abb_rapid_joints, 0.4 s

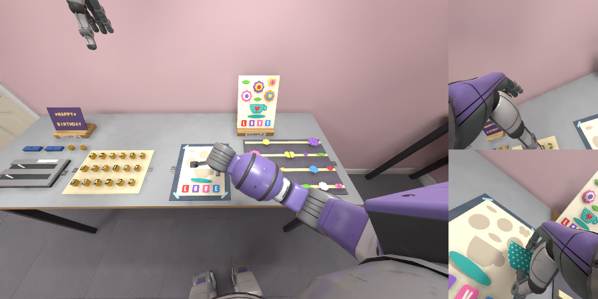R joints 32 19 -50 104 0 -87 62, 425 -57 51, -5 1 -100, 98 -19 -5, 26, tips 17 19 106, 16 76 107, 6 43 67, -10 41 59. L joints 100 34 -49 85 58 -103 36, 552 182 492, 0 0 -100, -100 0 0, 96, tips 15 12 123, 21 -106 124, 4 -106 125, -13 -107 122. Torso joints 532. Base. Head -11 52. Camera 87 -15 595, 61 -12 -78, -20 -98 0
T_ROB_R: MoveAbsJ [32.3,19.3,-50.1,104.1,0.1,-87.3,61.6], vmax, fine, tool0;
T_ROB_R: g_MoveTo 26.0;
T_ROB_R: Set_thumb [16.7,18.8,106.5];
T_ROB_R: Set_index [16.1,76.4,107.4];
T_ROB_R: Set_middle [6.4,43.3,67.2];
T_ROB_R: Set_ring [-10.0,41.3,59.0];
T_ROB_L: MoveAbsJ [99.5,33.5,-49.3,84.7,57.7,-102.9,36.5], vmax, fine, tool0;
T_ROB_L: g_MoveTo 96.0;
T_ROB_L: Set_thumb [15.1,12.0,123.1];
T_ROB_L: Set_index [21.1,-105.7,124.2];
T_ROB_L: Set_middle [4.0,-106.2,125.3];
T_ROB_L: Set_ring [-12.5,-106.9,121.5];
Set_torso [532.2];
Set_base [0.0,0.0,0.0];
Set_head [-11.4,51.5];

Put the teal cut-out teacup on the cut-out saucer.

T_ROB_R: MoveAbsJ [35.4,8.7,-54.3,90.6,-3.9,-84.7,64.5], vmax, fine, tool0;
T_ROB_R: g_MoveTo 22.1;
T_ROB_R: Set_thumb [16.3,20.2,106.1];
T_ROB_R: Set_index [16.2,73.2,106.8];
T_ROB_R: Set_middle [6.3,43.3,67.1];
T_ROB_R: Set_ring [-10.0,40.8,59.7];
T_ROB_L: MoveAbsJ [99.6,33.5,-49.3,84.7,57.8,-102.9,36.5], vmax, fine, tool0;
